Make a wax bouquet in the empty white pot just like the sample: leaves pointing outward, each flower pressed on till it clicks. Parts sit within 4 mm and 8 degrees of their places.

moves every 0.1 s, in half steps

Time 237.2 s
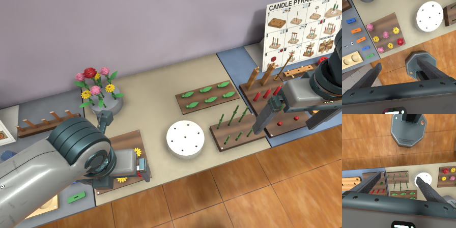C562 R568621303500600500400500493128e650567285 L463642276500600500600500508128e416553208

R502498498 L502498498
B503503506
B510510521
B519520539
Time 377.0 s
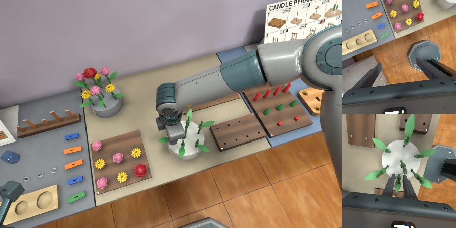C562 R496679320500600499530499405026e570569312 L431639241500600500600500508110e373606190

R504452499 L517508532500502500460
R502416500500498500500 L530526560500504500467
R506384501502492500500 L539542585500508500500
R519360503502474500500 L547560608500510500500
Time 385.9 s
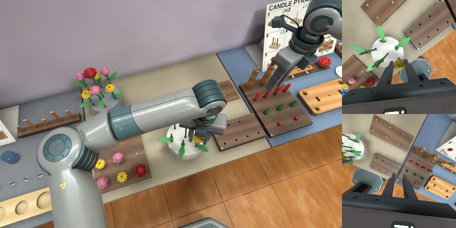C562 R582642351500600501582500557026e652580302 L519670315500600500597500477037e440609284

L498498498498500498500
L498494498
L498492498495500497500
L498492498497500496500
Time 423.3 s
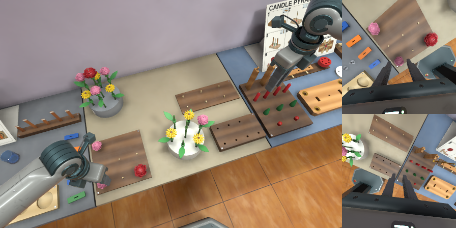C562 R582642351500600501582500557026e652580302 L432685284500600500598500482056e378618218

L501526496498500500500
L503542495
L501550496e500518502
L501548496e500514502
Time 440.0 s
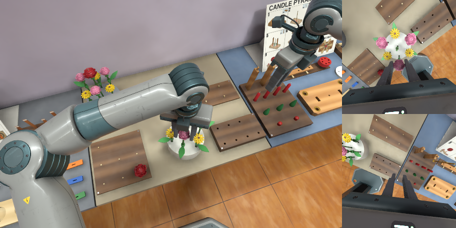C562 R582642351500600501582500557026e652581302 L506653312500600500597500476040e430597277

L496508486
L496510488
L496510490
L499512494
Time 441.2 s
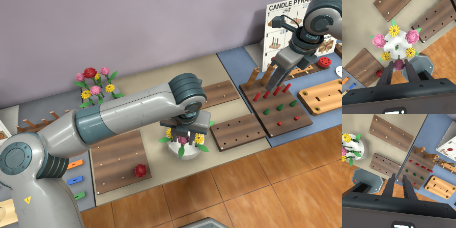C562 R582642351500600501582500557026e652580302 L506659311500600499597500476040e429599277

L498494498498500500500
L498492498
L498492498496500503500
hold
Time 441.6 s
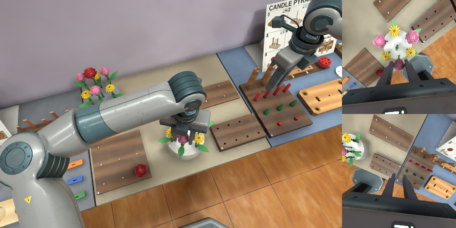C562 R582642351500600500582500557026e652580302 L506659311500600498597500476040e429599277

L499500496
L497504496
L497506496
hold
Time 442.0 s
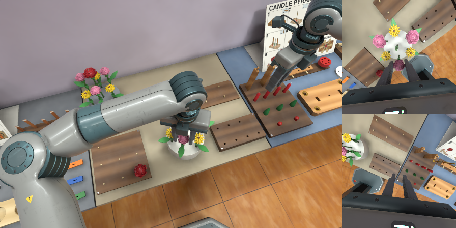C562 R582642351500600501582500557026e652580302 L506659311500600498597500476040e429599277

hold
hold
L497500496500500500516
hold
hold
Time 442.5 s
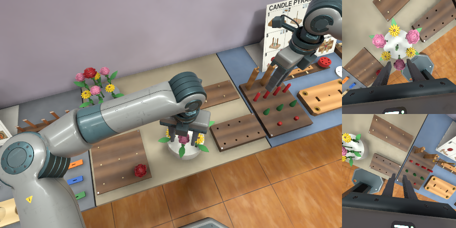C562 R582642351500600501582500557026e652580302 L506660311500600498597500476056e429600277

L500498498
L500494498
L500478498
L500456498
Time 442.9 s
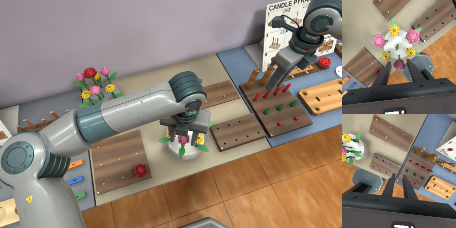C562 R582642351500600501582500557026e652580302 L506659311500600498597500476056e429599277

L495430497
L489418492
L467432483500498500500
L443464472
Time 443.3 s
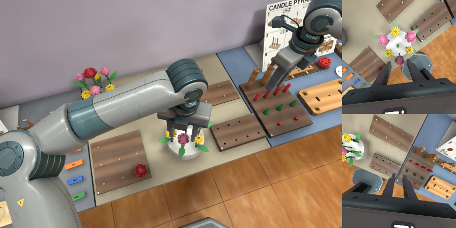C562 R582642351500600501582500557026e652580302 L504648310500600498597500476056e429593275

L413506461502496500500
L391542450502496500511
L380570446502494500500e390548428
L380586444500494500500
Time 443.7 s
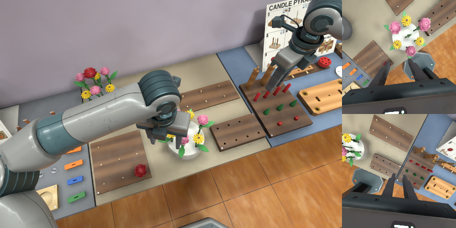C562 R582642351500600501582500557026e652580302 L490652304500600499598500479067e414597267

L384598445500494500500
L393606448500494500500
L408610456
L428608465502496502500
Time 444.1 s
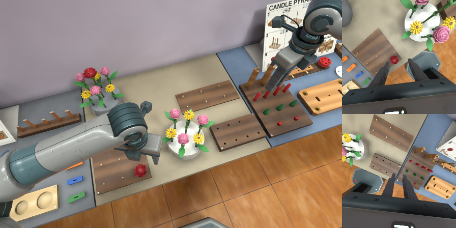C562 R582642351500600501582500557026e652580302 L472668296500600499598500482067e399607254

L454592477
L476570486
L489546494500500500500
L495528497
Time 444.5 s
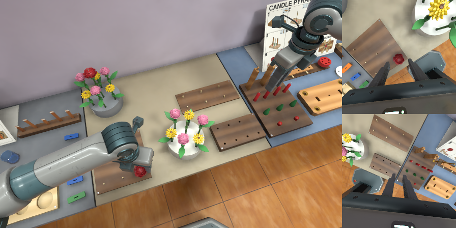C562 R582642351500600501582500557026e652580302 L466681294500600500598500483067e394615249

hold
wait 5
L502498498
hold
hold
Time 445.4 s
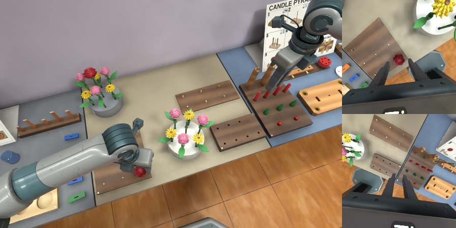C562 R582642351500600501582500557026e652580302 L466683294500600500598500483067e394617249

L502512500
L502528500
L502546500
L502554498e502530502
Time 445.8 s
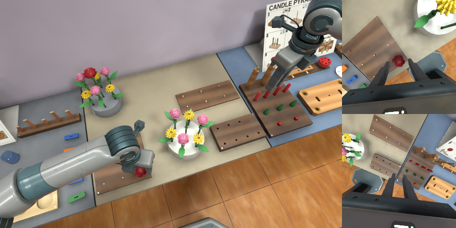C562 R582642351500600501582500557026e652580302 L466687294500600500598500483067e394619249

L500550498e502522502
L500540498e502516502
L500526498e502514502
L502516498
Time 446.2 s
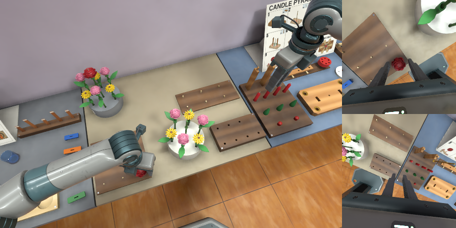C562 R582642351500600501582500557026e652580302 L467694294500600500598500483067e395622249

hold
L500504498500500500476
hold
hold
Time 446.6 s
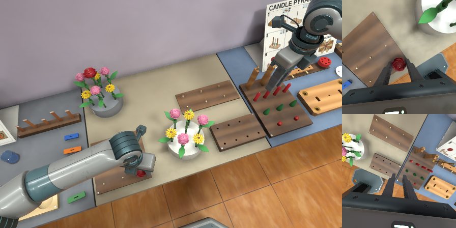C562 R582642351500600501582500557026e652580302 L467695294500600500598500483050e395623249

hold
L500496498
L500482498500500500492
L500460498
L504424501
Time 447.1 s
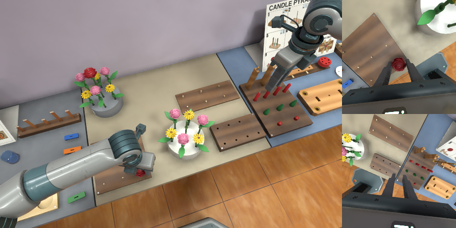C562 R582642351500600501582500557026e652580302 L467692294500600500598500483049e395622249

L509394507
L523372517500502500500
L534366525500504500500
L552366536
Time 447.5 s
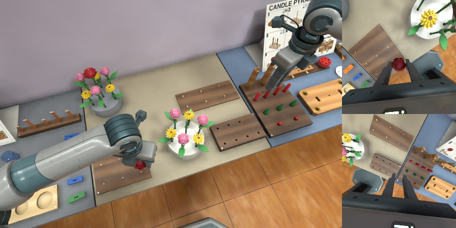C562 R582642351500600501582500557026e652580302 L470673297500600500598500482049e397612252

L564374549500504500500e564424561
L578384559500504500500e577428569
L587396565500504500500e590432573
L596408572500504500500e601442575
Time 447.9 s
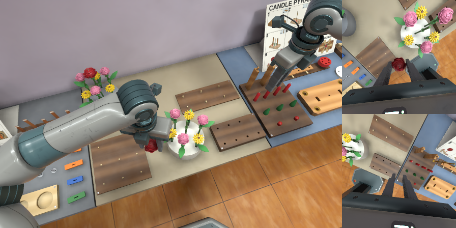C562 R582642351500600501582500557026e652580302 L482655306500600499598500480049e408600262

L603418577502504500500e611446574
L608428580502504500500
L608438582502504500500
L601450577502504500500
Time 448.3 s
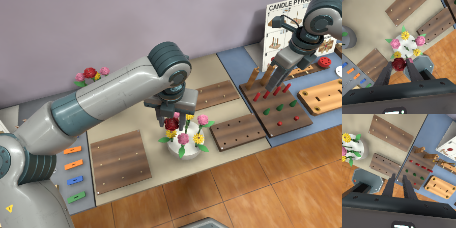C562 R582642351500600501582500557026e652580302 L499644319500600499597500477049e426592274

L589464567
L566484548
L543500532
L521510517
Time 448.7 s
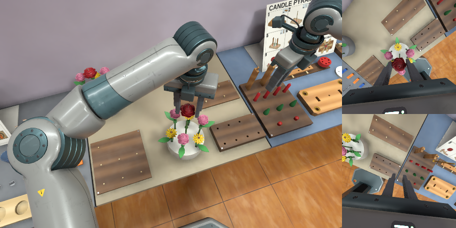C562 R582642351500600501582500557026e652580302 L510641327500600499597500476049e440590280

L507512507
hold
L500504498
hold
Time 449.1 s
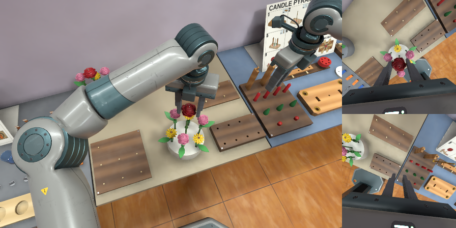C562 R582642351500600501582500557026e652580302 L510643328500600500597500476049e441591281

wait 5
L497498496
hold
hold
L497498494
L496500490
L496504486
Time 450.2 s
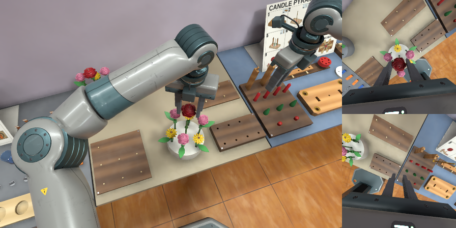C562 R582642351500600501582500557026e652580302 L510643328500600500597500476049e441591281

L496506484
L494506485
L494506485
L494506485
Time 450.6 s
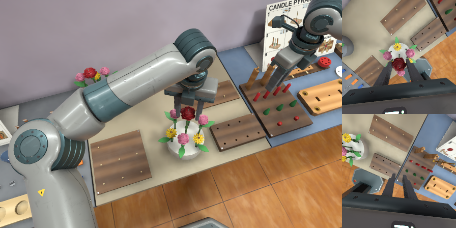C562 R582642351500600501582500557026e652580302 L510644326500600500597500476049e439592280

L496508486
L496508488
L497510492
L497512494
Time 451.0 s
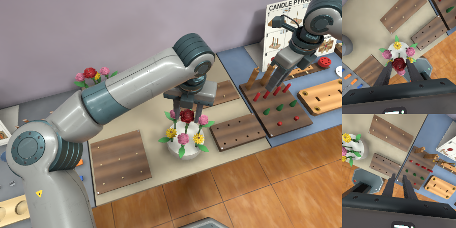C562 R582642351500600501582500557026e652580302 L509645324500600500597500477049e438592280

L499514496
L499514496
L499514496
L497516496
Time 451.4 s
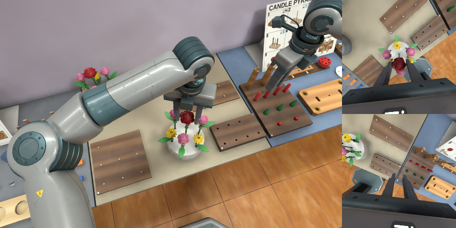C562 R582641351500600501582500557026e652580302 L509647324500600500597500477049e438594280

L498498498
hold
hold
hold
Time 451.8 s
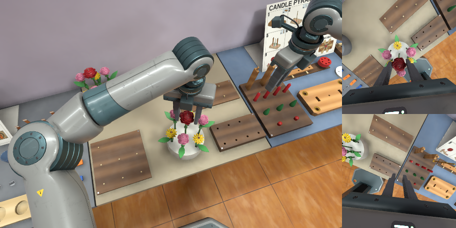C562 R582642351500600500582500557026e652580302 L509647324500600500597500477049e438594280

hold
hold
hold
L500502498
L500506500
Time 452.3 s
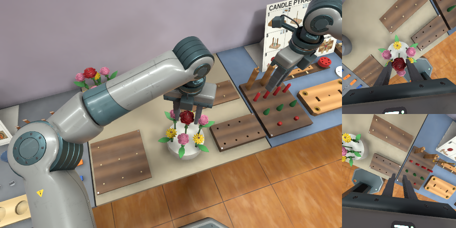C562 R582642351500600501582500557026e652580302 L509647324500600500597500476049e438594280

L500508500
L500510500
L498510500
L498510498
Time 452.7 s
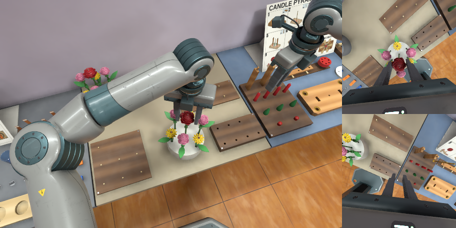C562 R582642351500600501582500557026e652580302 L509649325500600500597500476049e438595280

L497504496
L497498496502500502500
L497492496
L498490498501500504500
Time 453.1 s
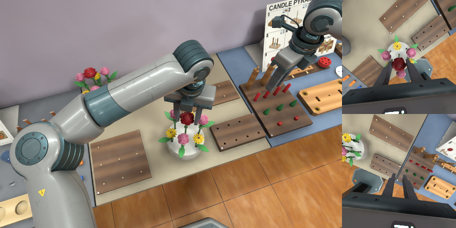C562 R582642351500600501582500557026e652580302 L509649325500600500597500476049e438595280

L498492498501500504500
L498496498
L498502498
L498504498
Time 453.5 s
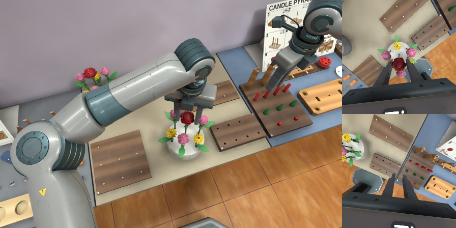C562 R582642351500600501582500557026e652580302 L509649325499600500597501476049e438595280

hold
L498504498
hold
hold
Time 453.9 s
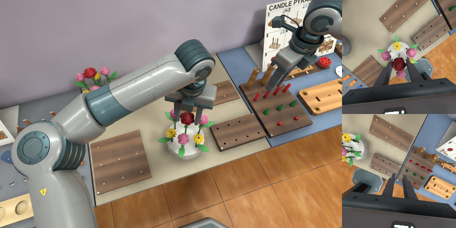C562 R582642351500600501582500557026e652580302 L509649325499600500597501476049e438595281

hold
L495498497502500500509
L493496497502500498500
L493496495502500498509
L497496492500500498509
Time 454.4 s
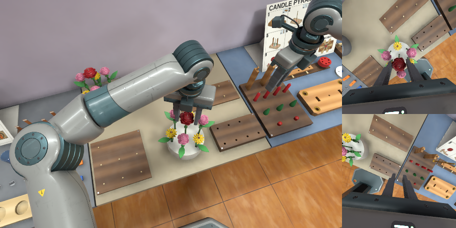C562 R582642351500600501582500557026e652580302 L509649325500600500597500476050e437595280

L499496492500500500509
L501498494500500502509
L500498500
L501498506500500502509
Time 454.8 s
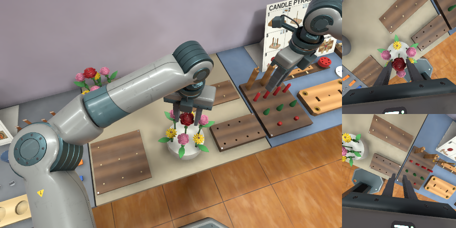C562 R582642351500600501582500557026e652580302 L509649324500600500597500476050e437595280

L499498508
L501498504
L498498498
L493498495
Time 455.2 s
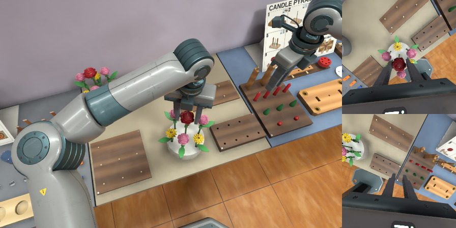C562 R582642351500600501582500557026e652580302 L509649325500600500597500476050e438595280

hold
L493498495500500500514
hold
hold
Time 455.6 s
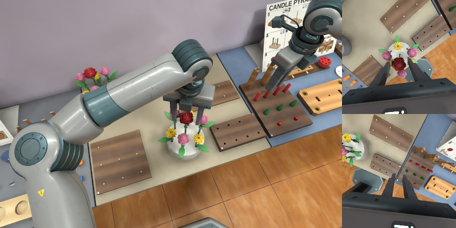C562 R582642351500600501582500557026e652580302 L508649325500600500597500476064e437595280

hold
L499496496
L499480496
L500458498500500500540
L500422502500500500540
L503396506500500500534e524426488
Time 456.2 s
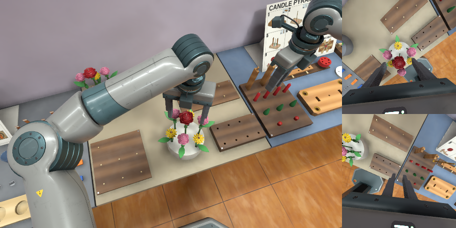C562 R582642351500600501582500557026e652580302 L508644325500600500597500476105e438592280

L506382513e536406484
L509384519e542410485
L509406519e539436490
L506430515e533450491
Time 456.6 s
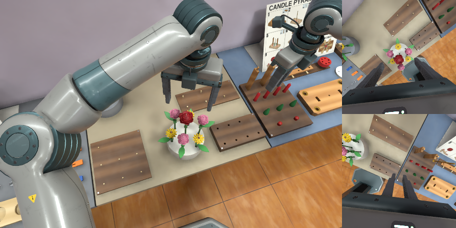C562 R582641351500600501582500557026e652580302 L510627328500600500597500476110e444579278

L504456510e522460488
L501470504502500500500e515466490
L500484500e509480495
hold
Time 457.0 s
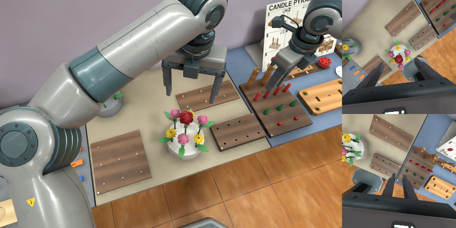C562 R582642351500600500582500557026e652580302 L510621329500600500597500476110e447573276

hold
hold
L507502495500500500460
L517508491500502500460
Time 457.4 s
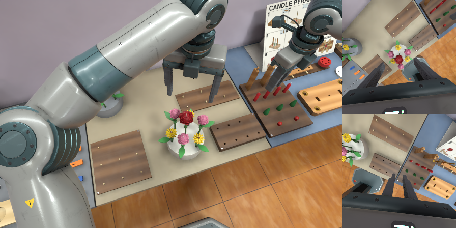C562 R582642351500600501582500557026e652580302 L511621329500600500597500476089e447572276

L536526486500508500460
L552548482500516500460
L569574477500524498460
L579592474500532498470
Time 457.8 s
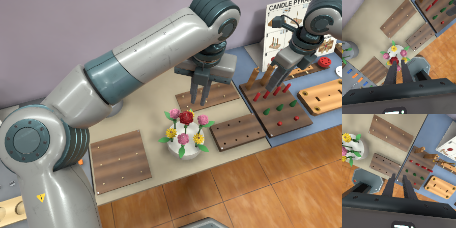C562 R582642351500600501582500557026e652580302 L518627327500600500595500470009e450575278

L581604471500534498500e537556533
L575610474500534498500e537560533
L555606479500524500500e526558526
L534596487500516498500e514556522
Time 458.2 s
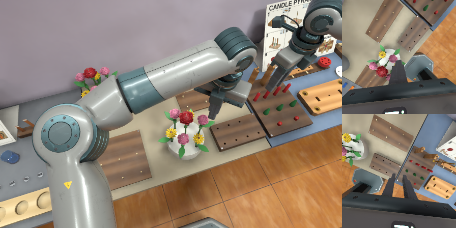C562 R582642351500600501582500557026e652580302 L530644324500600500589500454000e455584283

L515576492
L503556495
L499534496
L497520496502500500500
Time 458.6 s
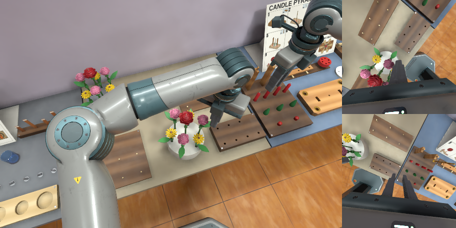C562 R582642351500600501582500557026e652580302 L532655323501600499587499451000e455590285

L494510499
L490504502
L486500504
L486498504
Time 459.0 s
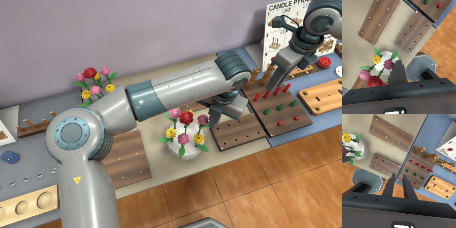C562 R582642351500600501582500557026e652580302 L531656323501600500587500451000e454591285

L488498504
L490498504
L492498501
L492498501
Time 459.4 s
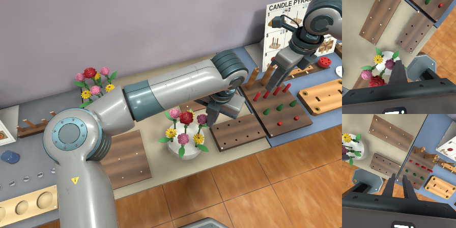C562 R582642351500600501582500557026e652580302 L529656324501600500587499451000e453591285

hold
L498498498
L503498495
L507498493
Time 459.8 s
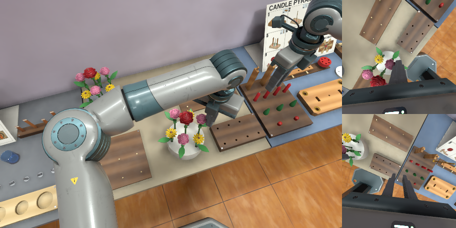C562 R582642351500600501582500557026e652580302 L529656325501600500587500451000e453591285

L507498493
hold
hold
hold
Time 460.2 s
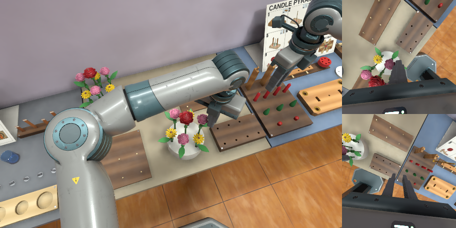C562 R582642351500600501582500557026e652580302 L530656324501600500587500451000e454591285

L499478496
L500456498
L494420499
L484392500500500500540
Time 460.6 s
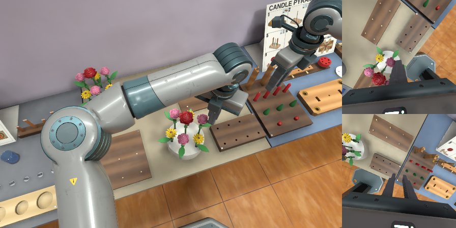C562 R582642351500600501582500557026e652580302 L530649324501600500587500451000e454588284

L462372506500500500540e497436478
L439368511500500500540e486432472
L424382516500500502540
L418400517500500500540
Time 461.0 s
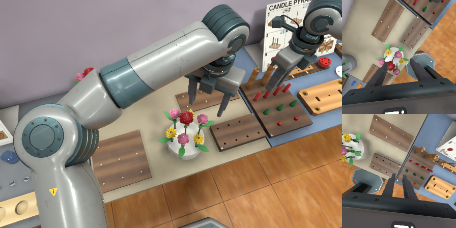C562 R582642351500600501582500557026e652580302 L521630327500600500587500451089e452578280

L431426515500500500531
L447448510
L466468505
L478480503
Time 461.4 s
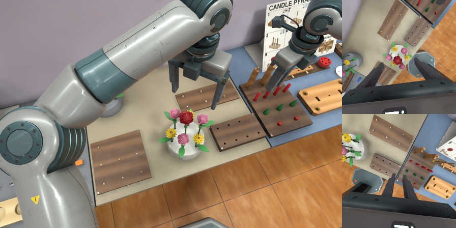C562 R582642351500600501582500557026e652580302 L513622329501600500587499451110e448574277

L488488500
hold
hold
hold
L497500494500504500460
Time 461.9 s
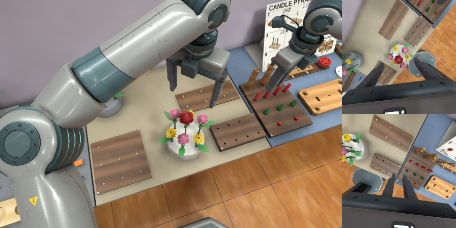C562 R582642351500600501582500557026e652580302 L512621329500600500587500451110e447574277

L495506491500514500460
L490522485500540500461
L487540480500566500500
L486554478500588500500e473546510
